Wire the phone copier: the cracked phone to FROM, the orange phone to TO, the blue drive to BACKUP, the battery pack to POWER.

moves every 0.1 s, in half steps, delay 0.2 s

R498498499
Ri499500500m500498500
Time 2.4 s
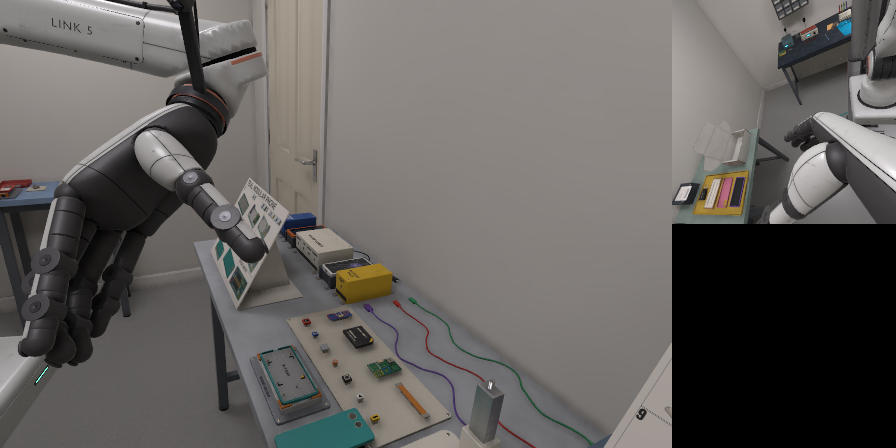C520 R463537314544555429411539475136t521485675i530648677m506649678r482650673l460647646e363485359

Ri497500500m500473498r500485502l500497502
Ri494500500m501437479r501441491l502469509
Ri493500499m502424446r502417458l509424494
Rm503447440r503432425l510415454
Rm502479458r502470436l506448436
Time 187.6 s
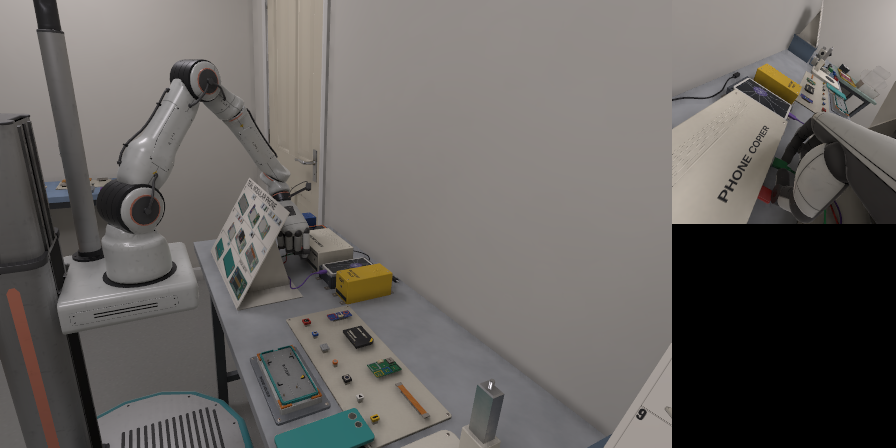C520 R472637550506600505541502409001t525551654i526582656m509564589r485561579l469560572e408500515

R504498501
hold
hold
hold
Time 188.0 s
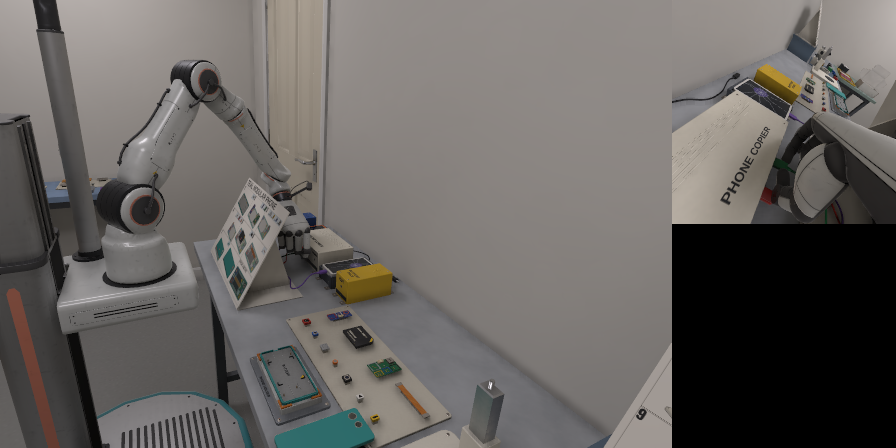C520 R473637550507600505540502408001t524551654i526582656m509564589r485561579l469560572e409500515

hold
R503500500503498502500
R506500499503498505500t504510496r500501500
R507500501504500508500
R507500501
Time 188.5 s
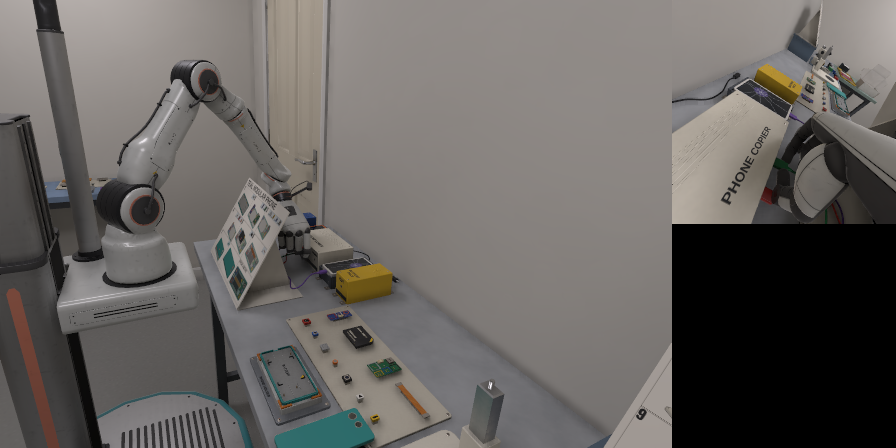C520 R473638550506600506541503409001t524551654i526582656m509564589r485561579l469560572e409500515

R506500499502500504500
hold
hold
R502496501495500496500t503512495i502488494
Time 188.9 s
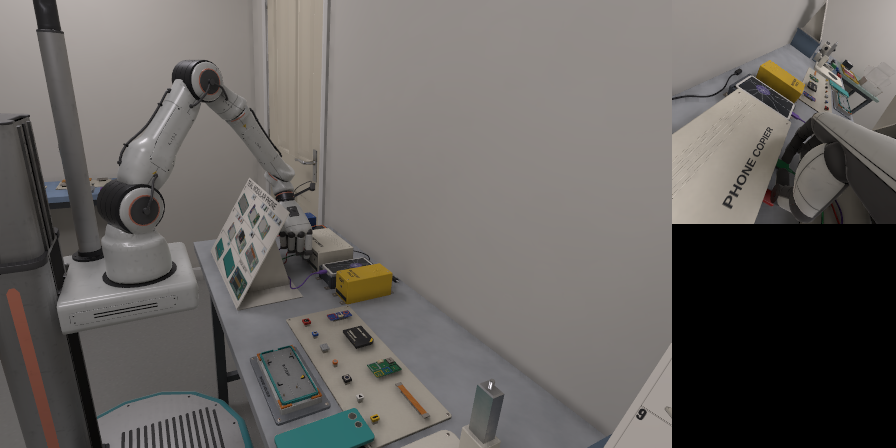C520 R473638551502600508540506409001t525551654i526582656m509564589r486561579l469560572e410500514

R500496503491500495500t504519490i504481489l500500501
Rt504520490i504480488
R503498502498502499500t504521490i505479488l501500500
Ri504479488
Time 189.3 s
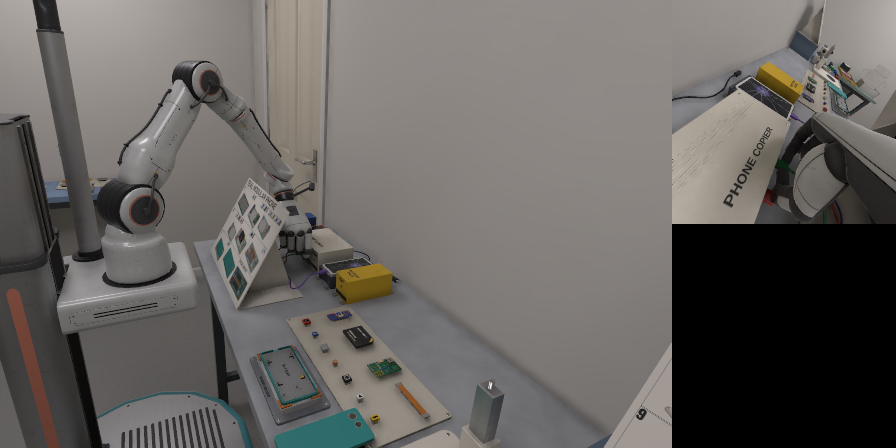C520 R473638551504600505540503409000t525551653i526582656m509564589r486561579l469560572e410501516

R505498504500504500500
R506500505500506500500
R508500506502506501500
R511500506503502502500
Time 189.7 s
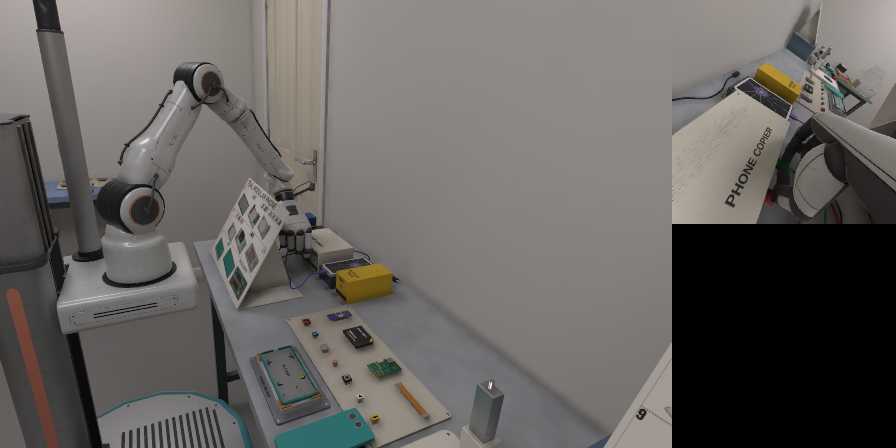C520 R473637551504600504538502408000t525552653i527583656m509564589r486561579l469560572e410502516

R512500507503500505500
R511498506502500504500
R509498507t503520490
hold
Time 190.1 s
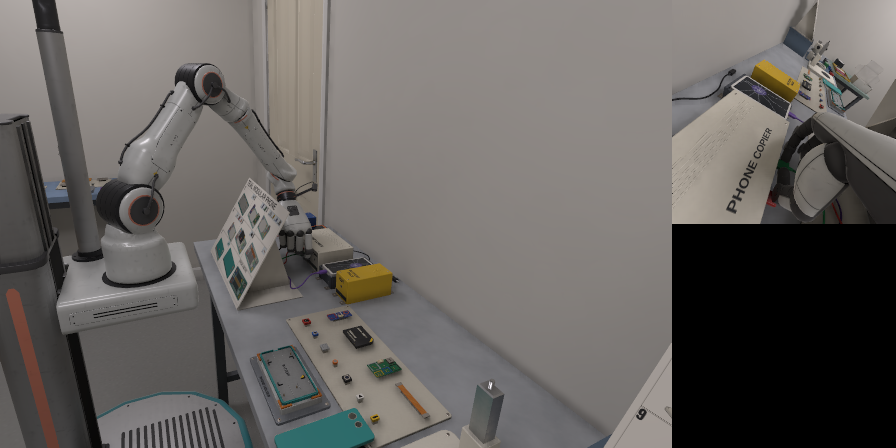C520 R473638551502600505535504406000t524553653i528583656m509564589r486561579l469560572e411502516

hold
R507500508
R505502509500500503500
R505502509
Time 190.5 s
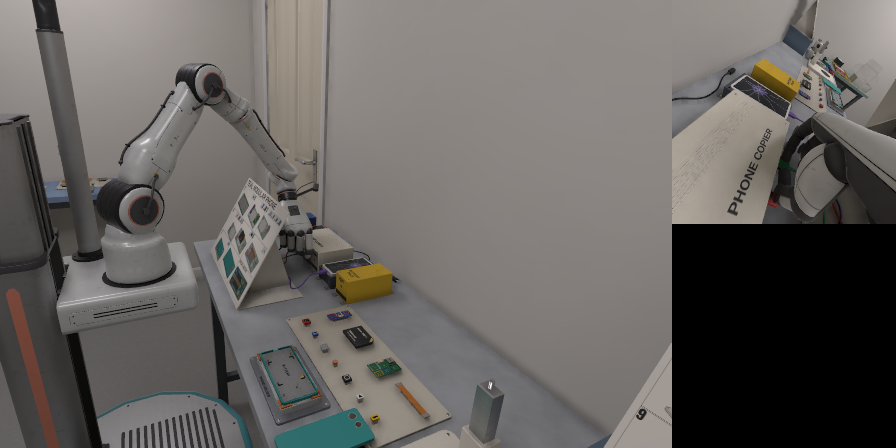C520 R473638551502600505534504406000t523553653i528583656m509564589r486561579l469560572e411502516

R507502511499500502500
R508504509
R509504507500498500500
R509502505498496499500
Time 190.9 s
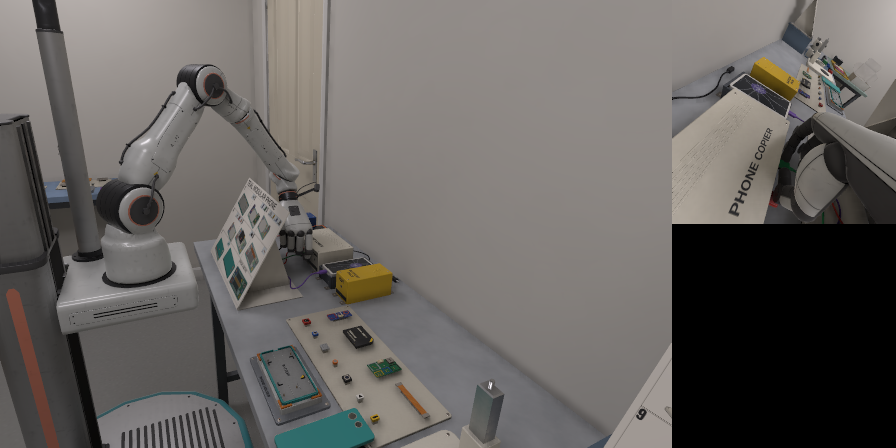C520 R473638551501600505533504406000t522553653i528583656m509564589r486561579l469560572e412503517

R509500505496494499500
R508500506496496499500
R508500509496498499500
R508502509498500499500
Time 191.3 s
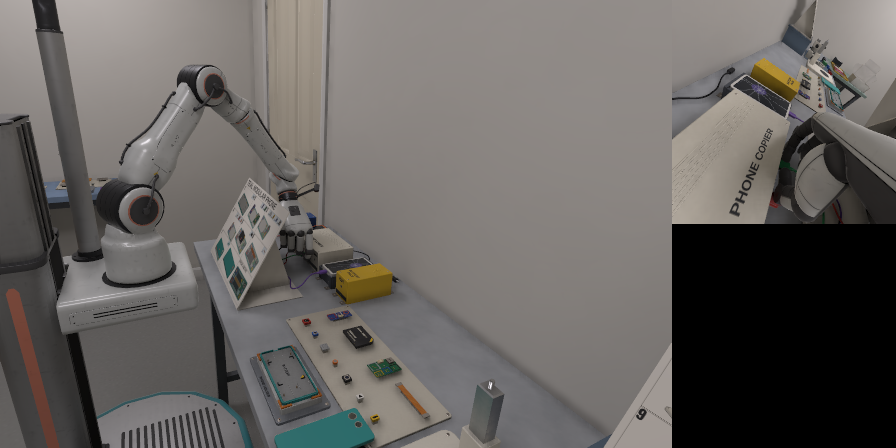C520 R474638551502600504534503406000t522553653i528583656m509564589r486561579l469560572e412503517

R507502511502500501500
hold
hold
R500500503503496500500t505518491i501479489
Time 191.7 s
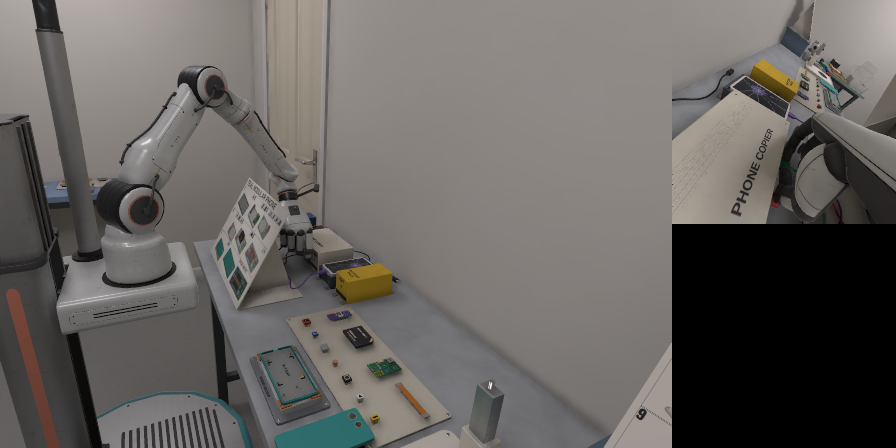C520 R474638551502600503533502406000t521554653i528583656m509564589r486561579l469560572e412503518

R494498498506496499500t506515493i501481491
R491496495506496499500t504513494i500483492
R489492491504498501500t503512494i499485492
R490482490502506501500
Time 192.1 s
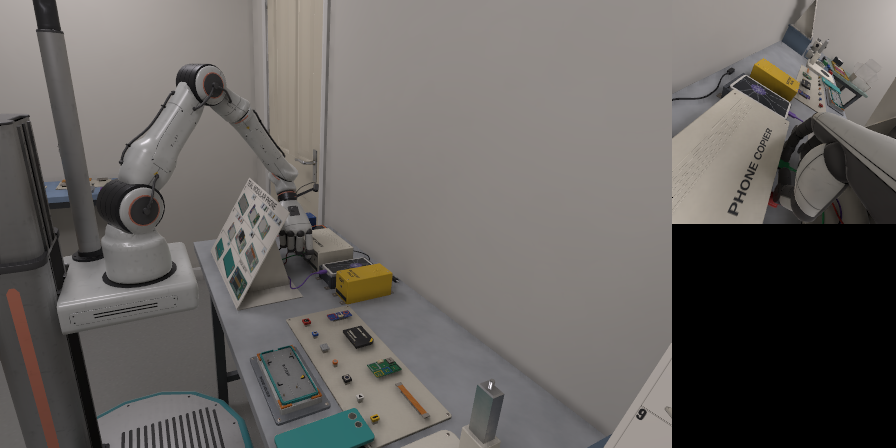C520 R473638551503600506534504406000t523553653i530583656m509564589r486561579l469560572e411502516

R496470489499512502500t502511495i500486493
R500464490499518502500
R500460490499522502500t502510495i501487493
R503462492496522502500t502510496
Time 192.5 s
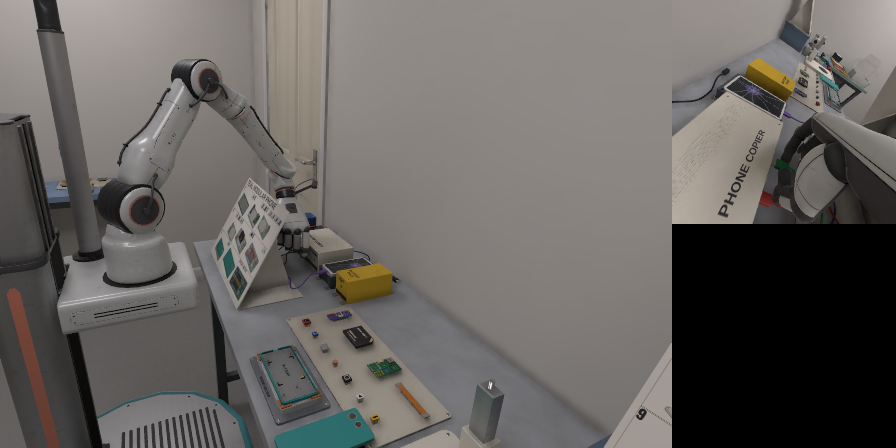C520 R472634550503600507530506405000t523552653i527583657m509564589r486561579l469560572e409499514

R507466495496522502500
R517472501496526502500
R525476507498530503500i503488494
R533484513496534505500
